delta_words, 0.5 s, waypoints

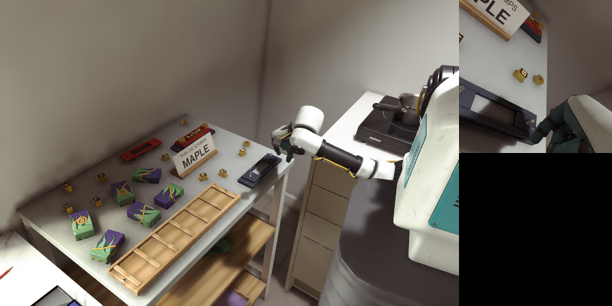R 208 708 998, 18 97 13, -56 0 83, 19, tips 15 23 124, 15 70 126, 6 44 74, -10 40 66, -22 39 59. Base. Camera 1654, 2 58 82, 100 -4 0

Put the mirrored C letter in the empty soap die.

R left 1 tipaway 0t500500500i499501500m500500500r500500500l500500500 B551462636
